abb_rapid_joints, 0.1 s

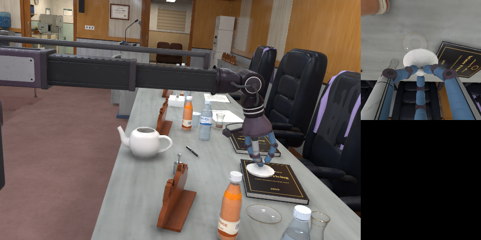R joints 88 199 199 0 -72 -60, 83 -912 185, 1 -30 -95, 88 -44 15, 15, tips 0 -16 146, 13 7 146, -14 8 146. Torso joints 730. Camera -800 -568 547, 96 -9 -27, -7 -99 9
MoveAbsJ [87.9,198.8,198.8,0.0,-72.4,-60.2], vmax, fine, tool0;
g_MoveTo 15.4;
Set_thumb [0.0,-16.2,145.8];
Set_index [13.2,7.1,146.0];
Set_middle [-13.9,7.6,146.2];
Set_torso [729.6];

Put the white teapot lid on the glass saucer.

MoveAbsJ [89.6,209.2,209.2,0.1,-72.3,-60.2], vmax, fine, tool0;
g_MoveTo 0.7;
Set_thumb [0.0,-8.5,142.3];
Set_index [2.6,2.2,140.3];
Set_middle [-4.1,1.1,141.3];
